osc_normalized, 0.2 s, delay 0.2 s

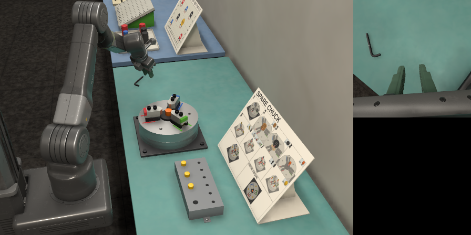R 412 629 146, 28 33 -90, 63 -77 -8, 26. Base. Camera 195 -969 1051, 17 79 -59, 98 -22 0

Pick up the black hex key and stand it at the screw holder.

[-0.111, 0.294, -0.064, 0.085, -0.144, 0.081, 0.53, 0.000, 0.000, 0.000]
